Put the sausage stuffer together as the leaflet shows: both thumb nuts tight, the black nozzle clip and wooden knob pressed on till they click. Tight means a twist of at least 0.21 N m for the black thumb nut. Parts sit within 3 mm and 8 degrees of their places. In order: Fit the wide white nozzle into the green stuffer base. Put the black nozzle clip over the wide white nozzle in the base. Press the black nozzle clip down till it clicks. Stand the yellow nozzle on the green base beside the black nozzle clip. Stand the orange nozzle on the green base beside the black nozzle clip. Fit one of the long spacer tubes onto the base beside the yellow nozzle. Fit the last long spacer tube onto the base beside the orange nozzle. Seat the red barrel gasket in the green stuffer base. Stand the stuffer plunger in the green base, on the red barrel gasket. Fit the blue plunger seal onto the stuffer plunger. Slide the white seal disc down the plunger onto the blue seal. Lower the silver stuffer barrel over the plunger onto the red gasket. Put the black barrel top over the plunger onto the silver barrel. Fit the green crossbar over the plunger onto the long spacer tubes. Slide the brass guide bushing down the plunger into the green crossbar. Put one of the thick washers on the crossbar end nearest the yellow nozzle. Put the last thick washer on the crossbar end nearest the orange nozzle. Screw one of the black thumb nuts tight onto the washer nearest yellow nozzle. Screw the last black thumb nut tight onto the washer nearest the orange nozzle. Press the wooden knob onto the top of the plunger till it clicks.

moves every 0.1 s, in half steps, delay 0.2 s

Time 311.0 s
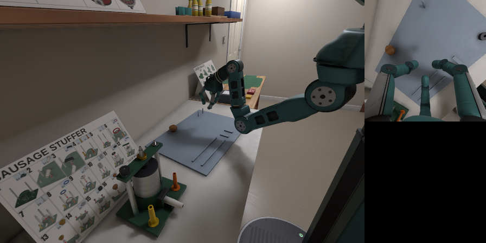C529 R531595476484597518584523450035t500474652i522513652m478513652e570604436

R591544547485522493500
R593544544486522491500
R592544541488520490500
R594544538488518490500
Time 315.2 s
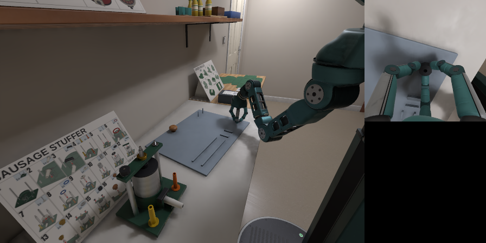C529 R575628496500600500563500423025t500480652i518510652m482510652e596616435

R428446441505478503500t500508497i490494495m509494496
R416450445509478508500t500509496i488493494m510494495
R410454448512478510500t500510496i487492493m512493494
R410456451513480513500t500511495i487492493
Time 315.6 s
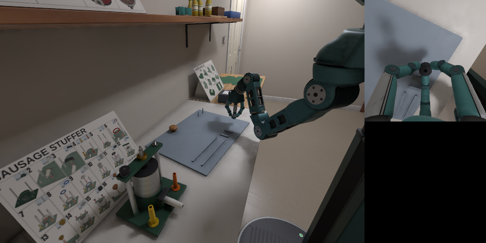C529 R562617486497600504574505433024t500480652i518510652m482510652e589614435

R410456448511480512500i487492493
R409458445510478514500i487492493
R411458442511476512500m512492494
R414460441511474509500
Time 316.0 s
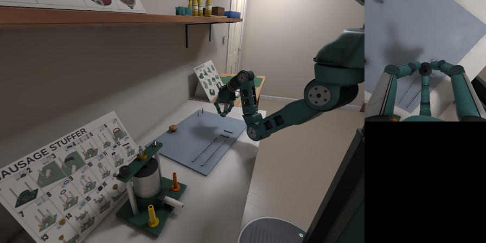C529 R543608475488598512582517446024t500480652i518510652m482510652e579613432

R416460438511472509500
R416460435509472508500
R418462432507474507500
R419462430507474507500
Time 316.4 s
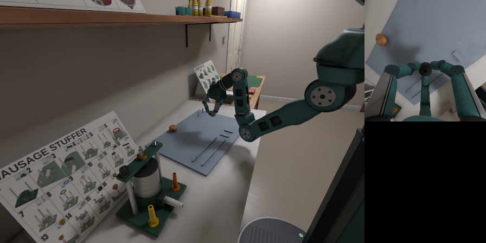C529 R525600462479596517590526464024t500480652i518510652m482510652e569610428

R423464428505474508500
R425464424503474507500
R428466422502474504500i487491494m512492494
R428468419502476504500i487491494m512492494
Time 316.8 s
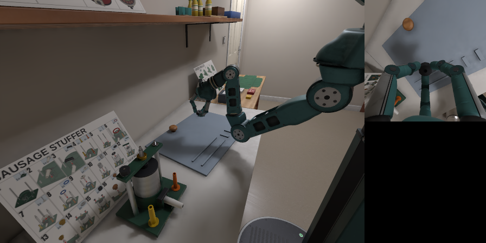C529 R508592447471594516593531483024t500480652i518510652m482510652e557606423

R429470418502476501500i487491494m512492494
R433470415500476500500i487491493
R435470412498476499500i487491493m512492494
R439472410498476496500i487491493m512492494
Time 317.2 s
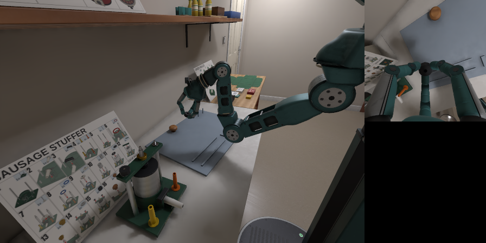C529 R494585430468594512595532500024t500480652i518510652m482510652e546600414

R441474406497476493500i487491493m512492494
R444474406496478491500i487491493m512492494
R446476405496478488500i487491493m512492494
R448478402497478486500i487491493m512492494
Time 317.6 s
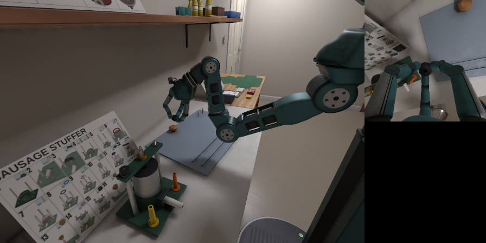C529 R481580410472596505595527515024t500480652i518510652m482510652e536591404

R453480398496478483500i487491493m512492494
R458482398497476479500i487491493m512492494
R467488406499476476500i487491493m512492494
R476498419502476475500i487491493m512492494
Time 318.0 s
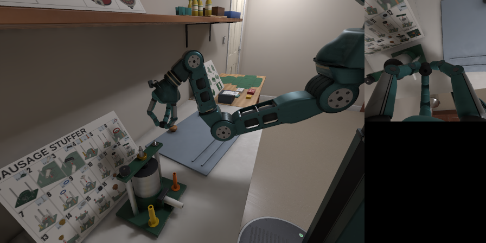C529 R472576389484599499594515530024t500480652i518510652m482510652e528580392

R487510445503480481500i488491493m512492494
R496518472503484488500i488491493m512492494
R501518491i488491493m512492494
R502514501i488491493m512492493
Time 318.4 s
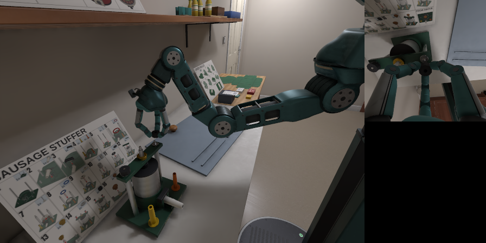C529 R469577377500600500590500544024t500480652i518510652m482510652e525572384

Ri488491493m512492493
R500502500i488490494m512492494
Rt500509496i490491494m509493495
Rt500507497i492493496m507494497
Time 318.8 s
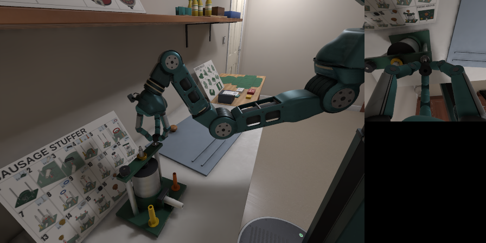C529 R469579377500600500589500545024t500480652i518510652m482510652e525574384

R499500502i492492495m507494496
R495500504i492492495m507494496
R490502505i492492496m508494496
R490506505i492492496m508494496
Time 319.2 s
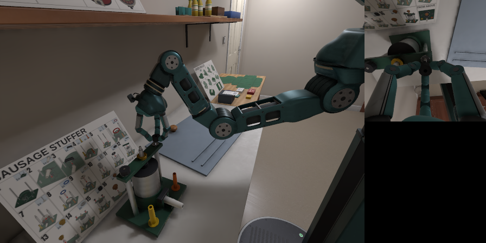C529 R469579377500600500590500545024t500480652i518510652m482510652e525574384

R491510504i492492496m507494496
R494512501i492492495m507494496
R497514501i492492495m507494496
R500514500i492492496m507494497
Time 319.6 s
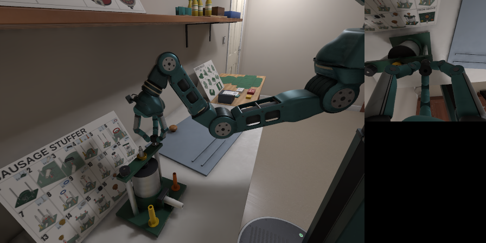C529 R467581378500600500590500545025t500480652i518510652m482510652e525574385

R502514501i492492496m507494497
Ri492492496m507494497
Ri492492496m507494497
Ri492492496m507494497
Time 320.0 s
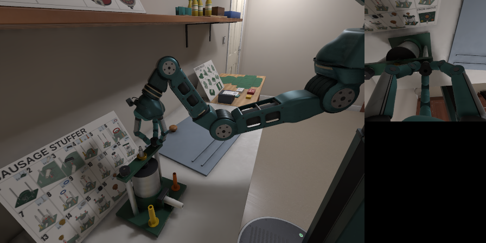C529 R467584378500600500590500544025t500480652i518510652m482510652e526576385

Ri492492496m507494496
Ri492492496m507494496
Rt500508497i492492496m507494496
Rt500504498i496496498m504497498
Rt500499500i499500500m500500501
Ri501500500m499501500
Rt500499500i501501500m499501500
Rt500498500i502501500m498501500
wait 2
R500500500
R500502500500504500500
R500504500500508500500t500499500
R509506494500510500500
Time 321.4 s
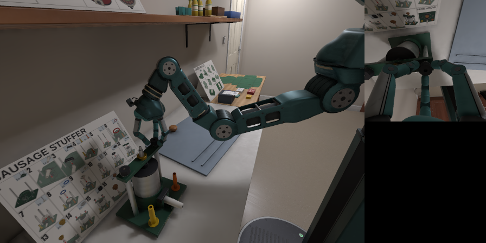C529 R467583378500600500590500544031t500476652i521512653m480512652e526576385

R525504483
R528500485m499501500
R514500500i500500499
R499500521
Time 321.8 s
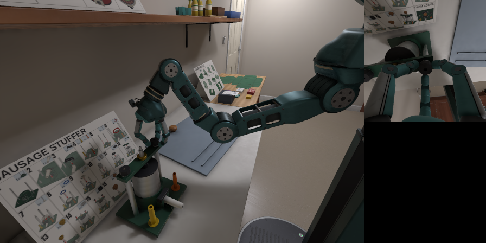C529 R470584376499600500592500540033t500474653i522513653m479512652e527579383

R488500535
R485500543t500503499
R487500546t500506499
R488500530t500507498
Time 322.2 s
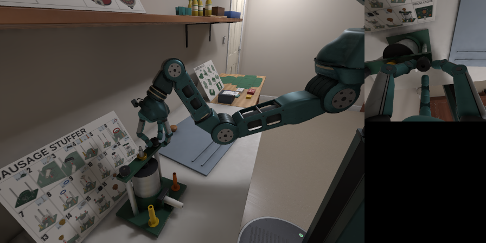C529 R469584379499600500592500540036t500471654i522512652m478512652e526578386

R484500499t500507498
R479500473500500500500t500501500
R477500465t500498501
R470500465
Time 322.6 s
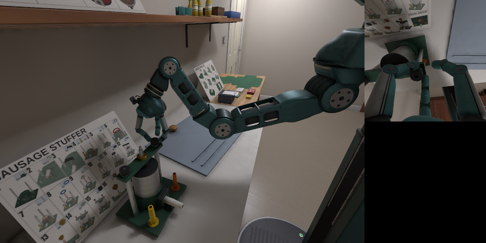C529 R466584383500600500592500540033t500478652i522513652m477513653e526576387

R468502468m506497498
R483500478m507496498
R512500489
R534500495m501500500
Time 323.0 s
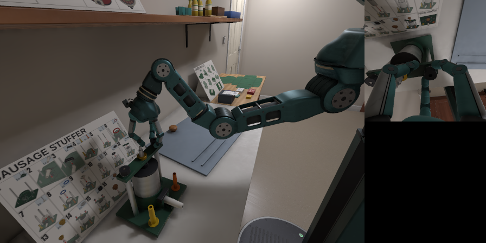C529 R461584376500600500592500540034t500475653i522513652m477513653e525572383

R541500495
R543500492i496498500
R542500489
R530500498i493496498
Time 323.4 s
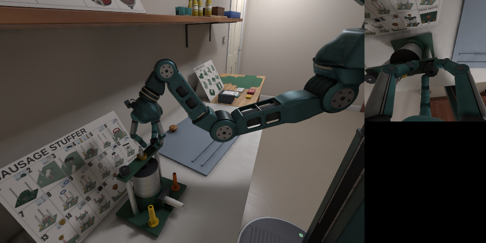C529 R467584375499600500592500540036t500475653i527515653m480512652e526578382

R507500516i494496498
R488500530i499499499
R484500537
R485500543t500502499
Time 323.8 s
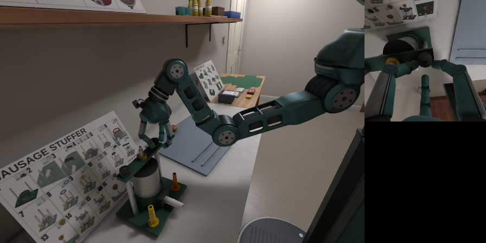C529 R471584376500600500592500540031t500475653i520511652m479512652e527579383

R487502546t500505498
R487500532i501501500
R485500502t500506498
R479498473t500501499
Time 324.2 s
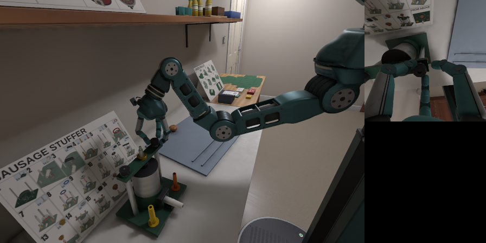C529 R468585383500600500592500540033t500474653i521512652m479512652e526577388

R477500462t500499500m499500500
R471500460
R469502466t500499501m506497498
R483502478m507496498
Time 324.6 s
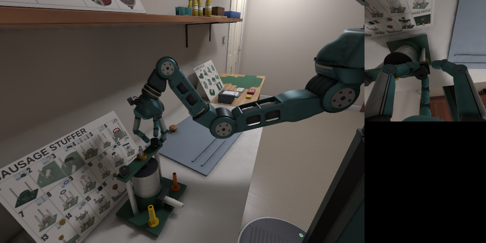C529 R465584379500600500592500540037t500476652i522512652m473515654e525574384

R512500489m504498499
R534498495m501500500
R541498495
R543500492
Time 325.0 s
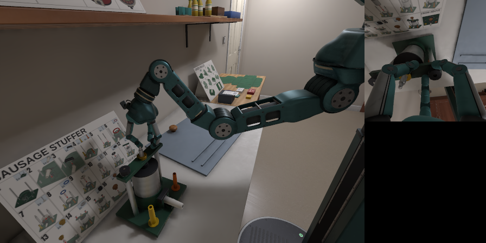C529 R463584375500600500592500540033t500475653i523513653m480512652e525575382

R542500489i494496499
R530500498i493496499
R507500516i494496499
R488502530i499499500
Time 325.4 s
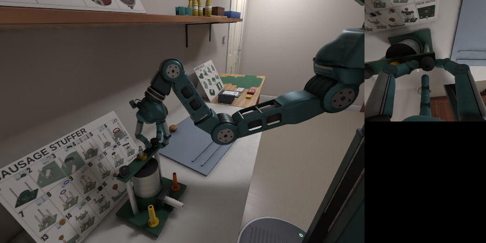C529 R471584374499600500592501540034t500475653i523513653m479512652e527580382

R484500537
R485500543i502501500
R487502546t500505498
R487500532
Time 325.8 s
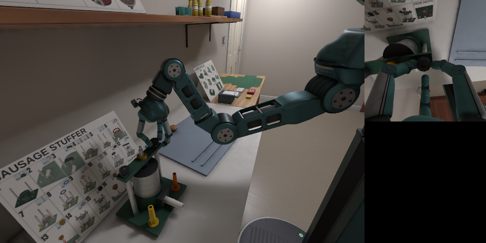C529 R469584378500600500592500540035t500470654i520512652m479512652e526578386

R485500502t500506498
R479500473t500501500
R477500462t500499501
R471500460
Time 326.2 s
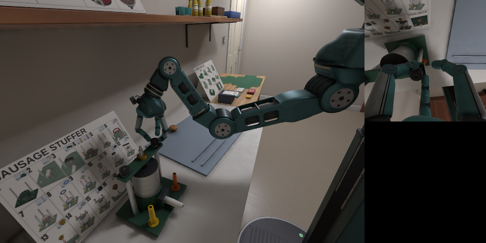C529 R466585383501600500592499540033t500476652i522512652m478513653e526576387

R468502464
R482502477m507496498
R512500489m504498499
R535498496m501500500
